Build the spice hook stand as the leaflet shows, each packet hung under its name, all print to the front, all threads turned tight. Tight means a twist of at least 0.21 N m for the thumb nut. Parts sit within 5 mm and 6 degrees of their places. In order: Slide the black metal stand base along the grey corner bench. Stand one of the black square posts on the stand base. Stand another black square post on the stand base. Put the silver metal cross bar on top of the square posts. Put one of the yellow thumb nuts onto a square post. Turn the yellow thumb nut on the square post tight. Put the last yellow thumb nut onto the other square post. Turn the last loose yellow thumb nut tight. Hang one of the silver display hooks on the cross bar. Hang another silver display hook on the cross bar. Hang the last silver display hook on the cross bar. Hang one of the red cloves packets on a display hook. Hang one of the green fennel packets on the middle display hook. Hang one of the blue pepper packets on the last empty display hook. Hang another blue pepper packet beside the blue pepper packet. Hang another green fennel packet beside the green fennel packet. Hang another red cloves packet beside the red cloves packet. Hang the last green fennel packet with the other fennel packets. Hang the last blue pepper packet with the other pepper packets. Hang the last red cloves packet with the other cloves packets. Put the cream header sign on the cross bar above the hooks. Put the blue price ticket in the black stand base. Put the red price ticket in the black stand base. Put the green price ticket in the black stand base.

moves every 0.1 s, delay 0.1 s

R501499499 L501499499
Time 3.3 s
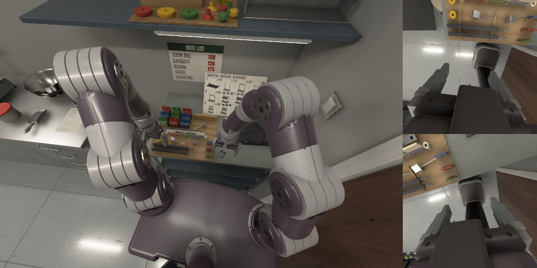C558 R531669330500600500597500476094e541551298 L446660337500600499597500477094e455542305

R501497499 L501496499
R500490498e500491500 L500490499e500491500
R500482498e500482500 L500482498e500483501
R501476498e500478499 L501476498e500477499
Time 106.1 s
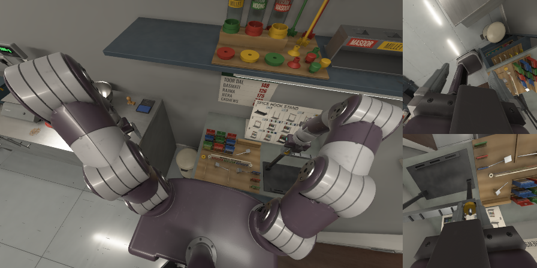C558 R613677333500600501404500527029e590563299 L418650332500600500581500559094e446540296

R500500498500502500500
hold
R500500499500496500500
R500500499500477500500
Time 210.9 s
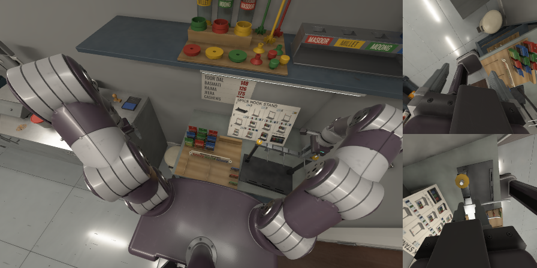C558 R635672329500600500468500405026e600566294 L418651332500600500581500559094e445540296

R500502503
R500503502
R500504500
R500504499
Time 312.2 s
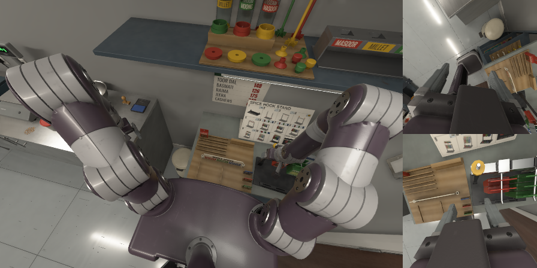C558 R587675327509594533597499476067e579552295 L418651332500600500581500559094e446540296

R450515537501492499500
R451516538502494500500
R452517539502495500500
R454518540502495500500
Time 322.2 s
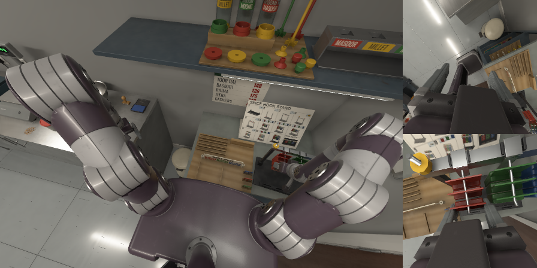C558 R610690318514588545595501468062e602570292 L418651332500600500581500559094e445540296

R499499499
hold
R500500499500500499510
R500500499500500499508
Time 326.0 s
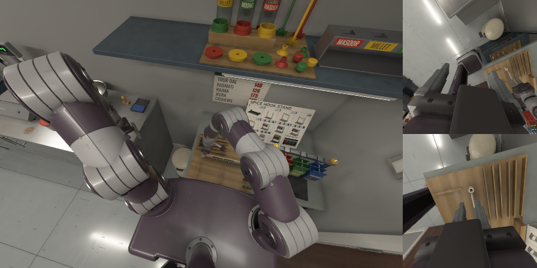C558 R507715352487599503526501597024e527595319 L419650332500600500581500559094e446539295

R493503505
hold
hold
hold
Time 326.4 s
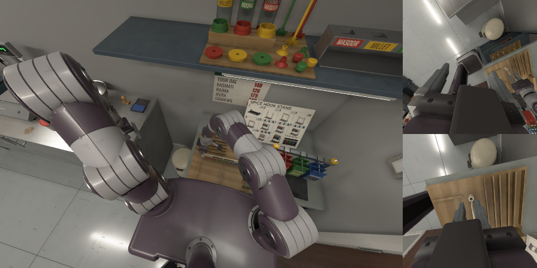C558 R503716354484599503524501597024e526599320 L419650332500600500581500559094e446539295

R500499499
hold
hold
hold
hold
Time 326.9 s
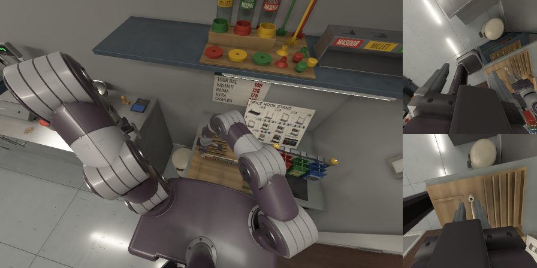C558 R503716354484599503524501597024e526599320 L419650332500600500581500559094e446540295

hold
R502499499
hold
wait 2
B500497500
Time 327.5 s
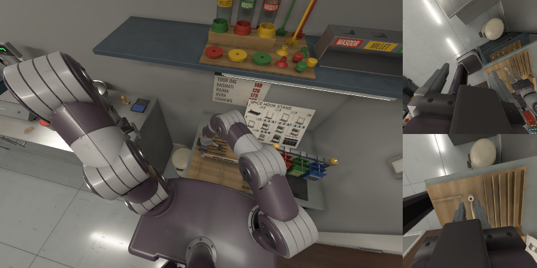C558 R503716354484599503524501597024e526599320 L419650332500600500581500559094e446540295

B500487500
R502499498 B500473500
B500460500
B499449499
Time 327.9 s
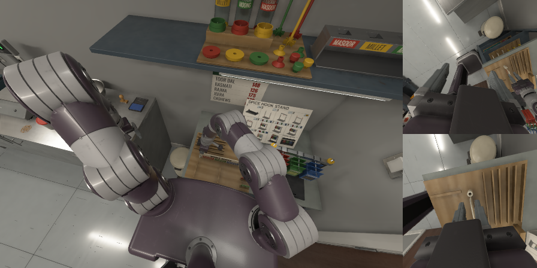C558 R506716354484599503524501597024e528599320 L421651331501600500581500559094e448539295

B499442499
B499440500
B500441500
B500446499
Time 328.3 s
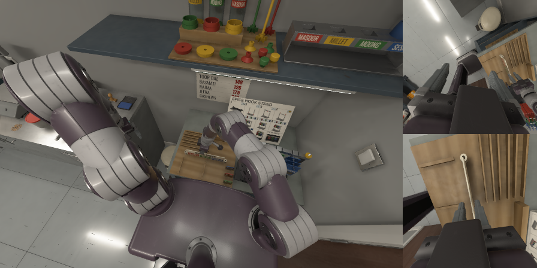C558 R503716354483598504524501597024e522599321 L418649332499600500581500559094e442539296

B499455499
B499467500
B500480500
B500492500
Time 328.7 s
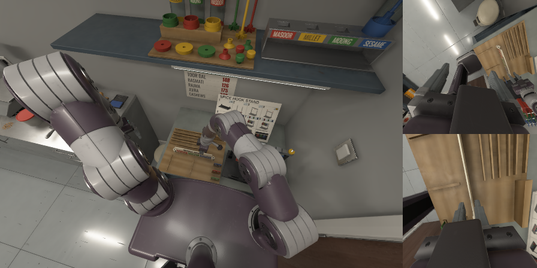C558 R502716354483598504524501597024e523599321 L418649332499600500581500559094e443540296

hold
hold
hold
hold
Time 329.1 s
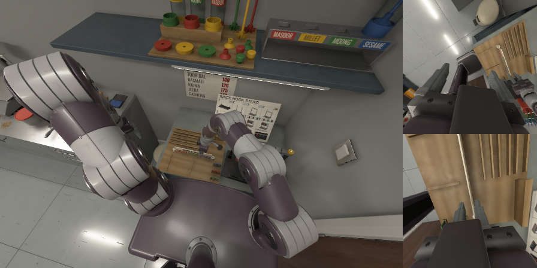C558 R504716354484599503524501597024e527599320 L419650332500600500581500559094e447540295

hold
R506505498
R506511499501500501500
R503515500
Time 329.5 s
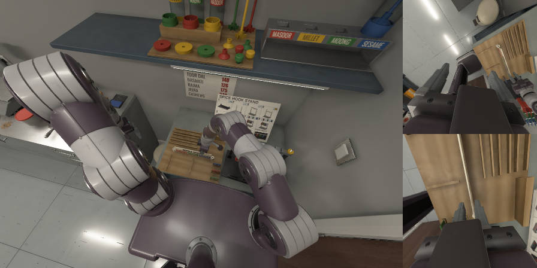C558 R504718354483599503524501597024e526600320 L418650332500600500581500559094e446539295

R501514500
R501509499
hold
hold
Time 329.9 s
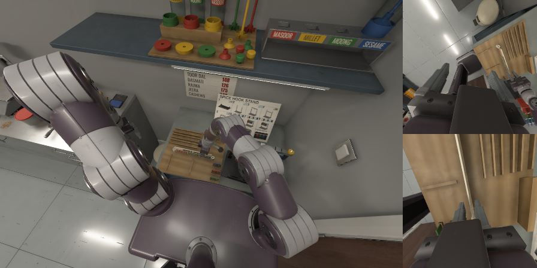C558 R505723354483598504524500597024e527605320 L419650332500600500581500559094e446540295

R501499498
hold
hold
hold
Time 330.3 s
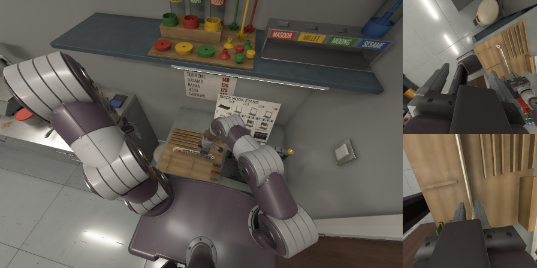C558 R505723354483598504524500597024e527606321 L418650332500600500581500559094e446540295

hold
R498500500
R495502502501499500500
R496505501
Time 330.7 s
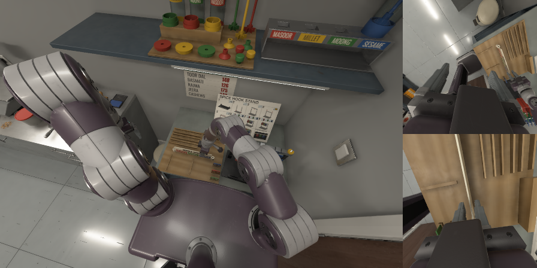C558 R504723355483598504524500597024e527606321 L419650332500600500581500559094e446539295

R499507499
R500508499
R501509499
R501508499
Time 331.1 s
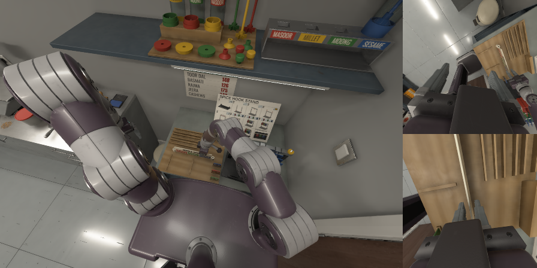C558 R503727355483598505523499597024e526609321 L419650332500600500581500559094e446540295

R501505499500500500476
hold
hold
hold
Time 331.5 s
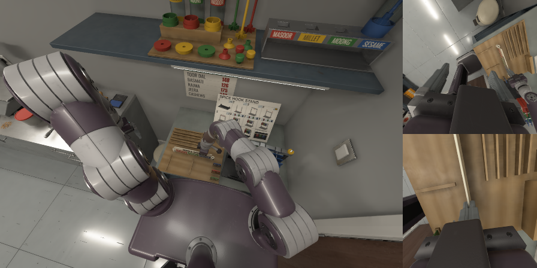C558 R503729355483598504523500597003e526612321 L419650332500600500581500559094e446539295

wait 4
R500497499
R501487499
R502475498
R505460494
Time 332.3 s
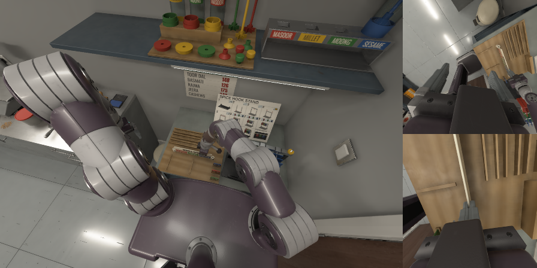C558 R503727355483598505523499597003e526610320 L419650332500600500581500559094e446540295

R510449488500498500500
R521448478500496499500
R531453468499495499500
R536457463499495499500
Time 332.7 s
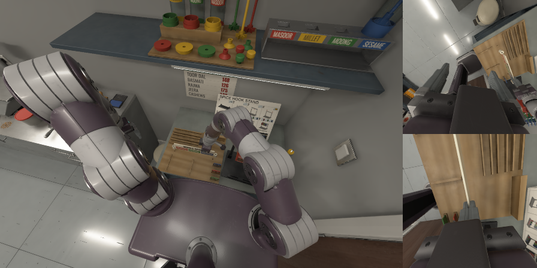C558 R508708350483598505520498598003e529589317 L419650332500600500581500559094e446540295

R536459461499496499500
R536459461498497499500
R537459462498497499500
R540460465 L500499499
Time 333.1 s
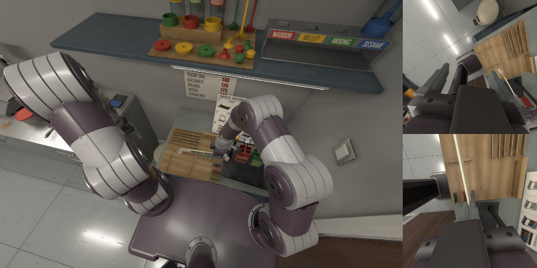C558 R523689335484599504515499599003e539568307 L418650332500600500581500559094e446540296

R543461469499501500500
R548462476499504500500
R553464484499506499500e530469476 Le500501500
R556468495499508499500
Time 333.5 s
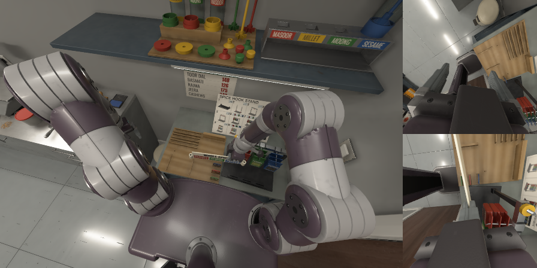C558 R541672323483599504516499599003e553552292 L418650332500600500581500559094e446540296

R558472504499509499500
R559476512499508499500
R559479519499507499500
R559481523500505500500
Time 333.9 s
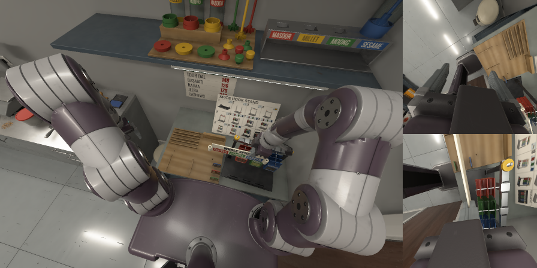C558 R565660324484599505527500596003e565545285 L418650332500600500581500559094e446540296

R559483525
R558485525
R553488523
R536500515
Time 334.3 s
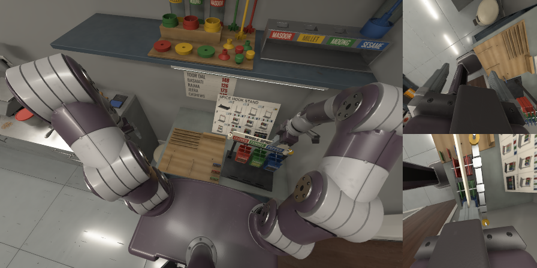C558 R590652334483598505531501595003e576547288 L418650332500600500581500559094e445540296

R519512507
R507511502501499500500
R502503500
hold
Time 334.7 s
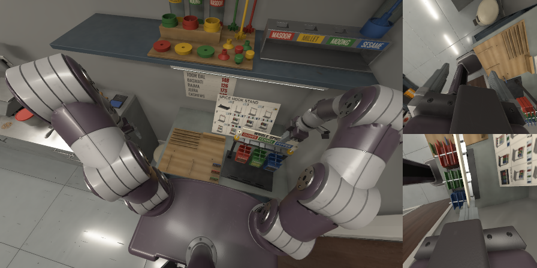C558 R600655339483598505531500595003e582552292 L418650332500600500581500559094e445540295

hold
hold
R500500499
hold
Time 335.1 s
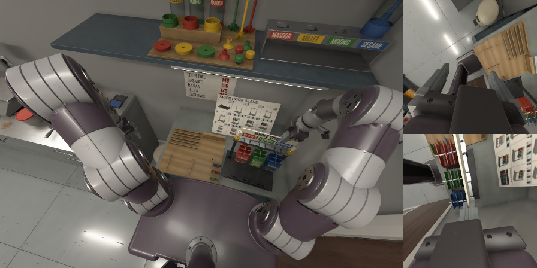C558 R601655339483598506531500595003e583552293 L418650332500600500581500559094e445540296

hold
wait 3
R499499499
hold
hold
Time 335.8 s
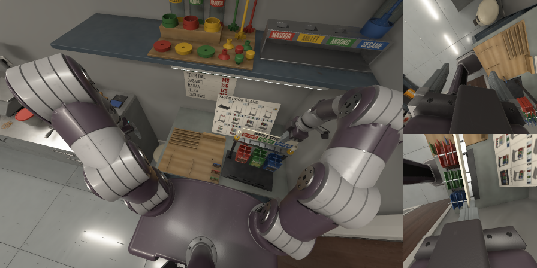C558 R600655339483598506531500595003e583552293 L418650332500600500581500559094e445540296

hold
R499499498
R498500498500500499500
R498501498
R499503498
R500504499
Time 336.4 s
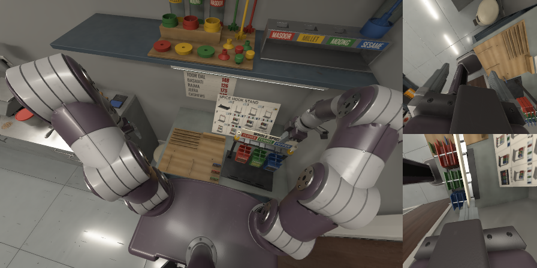C558 R600656339484599505531500595003e582552293 L418650332500600500581500559094e445540296

R500505499
R500505499
R500504498
R500504498
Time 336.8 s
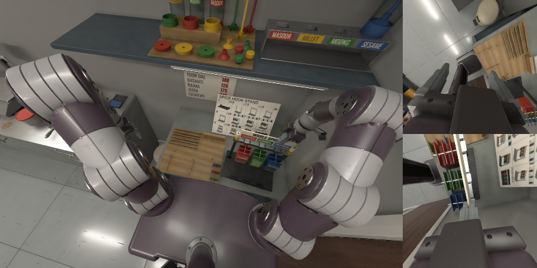C558 R600658339484599505531500595003e583553294 L418650332500600500581500559094e445540296

R500505498
R499505499
R499505499
R500503499
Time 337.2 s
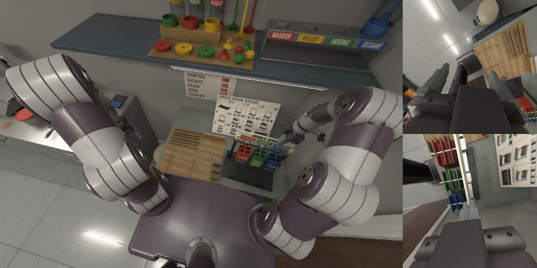C558 R600661339484599505531500595003e583554295 L418650332500600500581500559094e445540296

R500499499500500500500
R499499499
hold
hold
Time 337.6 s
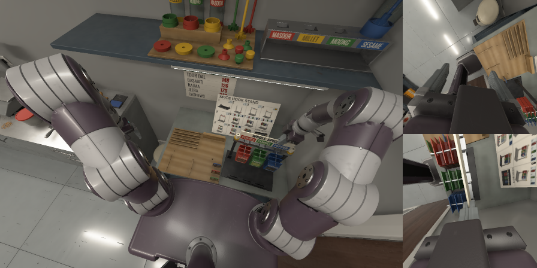C558 R600661339484598506531500595003e584555295 L418650332500600500581500559094e445540296

hold
hold
R499499499500500500521
hold
R499499499500501499500
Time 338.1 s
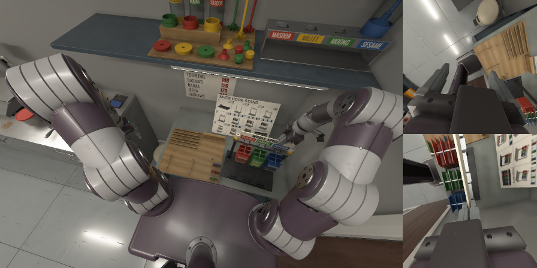C558 R600661339484598506531500595022e583555295 L418650332500600500581500559094e445540296

hold
R500499498500500500500
hold
hold
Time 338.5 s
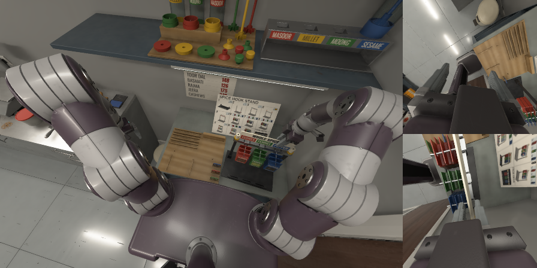C558 R600661339484599505531500595024e583555295 L418650332500600500581500559094e446540296

hold
hold
R500493499
R499483499500500500540
R491474496499502498500
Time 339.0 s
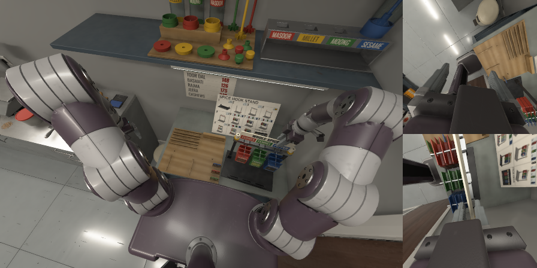C558 R600660339484599506531500595024e583554294 L418650332500600500581500559094e445540295

R478470492498507495500
R463477488497511493500
R451489485497514491500
R444498485500517492500
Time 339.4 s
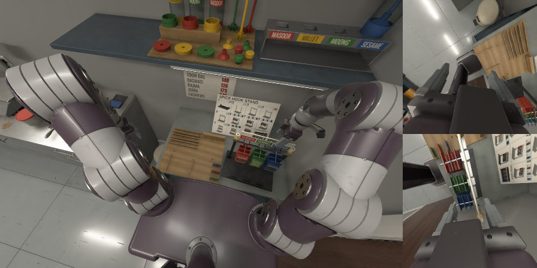C558 R590649336491600504540500592064e573545288 L418650332500600500581500559094e445540296

R442501485503518495500
R442506485504519499500
R443514487505521502500
R447524491506523505500
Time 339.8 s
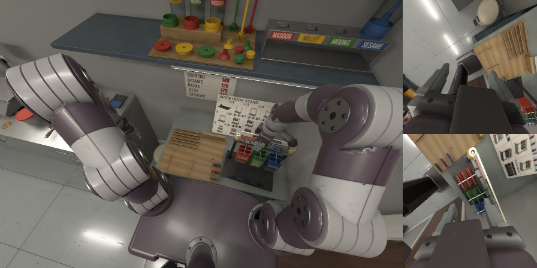C558 R566650330502600508563493578064e560540281 L418651332500600500581500559094e446540296

R452534495507524507500
R459543500506524508500
R467550503505524508500
R476552506504523508500
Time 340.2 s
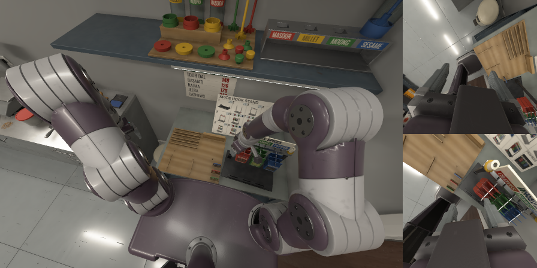C558 R545664329499599517586492550064e550546287 L418650332500600500581500559094e446540296

R482551507504521507500
R485548506504519505500
R488542505504516503500
R491537505504514502500
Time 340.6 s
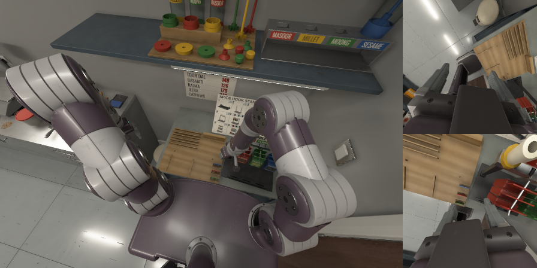C558 R537686332496597522598499520064e543563302 L418650332500600500581500559094e446540295

R493534504504512501500
R495529504504510500500
R496525503504509500500
R497523503504508500500
